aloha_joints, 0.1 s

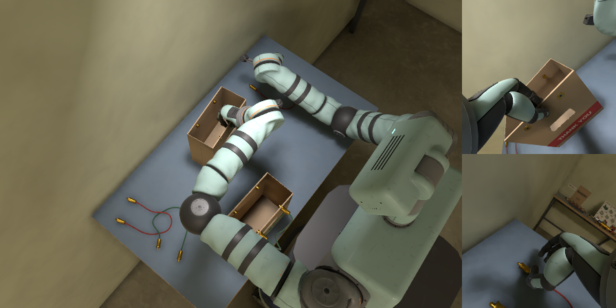R joints 42 16 -1 83 29 -138 147, 577 -347 47, 24 -2 -97, -7 -100 0, 11, tips 14 22 90, 14 56 92, 5 36 63. L joints 96 25 -76 96 85 -112 133, 518 -53 177, 7 1 -100, -99 -9 -7, 0, tips 13 -32 104, 17 -43 106, 3 -44 105. Torso joints 232. Base. Camera 172 406 1310, 23 -31 -92, -80 -60 0
[1.675, 0.438, -1.322, 1.678, 1.485, -1.950, 2.317, 0.00, 0.013, -0.032, 0.104, 0.017, -0.043, 0.106, 0.003, -0.044, 0.105, 0.733, 0.273, -0.012, 1.446, 0.498, -2.405, 2.569, 0.14, 0.014, 0.022, 0.090, 0.014, 0.056, 0.092, 0.005, 0.036, 0.063, 0.232, 0.000, 0.000, 0.000]

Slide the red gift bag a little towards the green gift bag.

[1.672, 0.447, -1.321, 1.696, 1.484, -1.947, 2.311, 0.00, 0.014, -0.040, 0.102, 0.018, -0.038, 0.104, 0.003, -0.042, 0.104, 0.733, 0.272, -0.012, 1.445, 0.498, -2.407, 2.570, 0.14, 0.015, 0.023, 0.090, 0.014, 0.056, 0.092, 0.005, 0.036, 0.063, 0.232, 0.000, 0.000, 0.000]
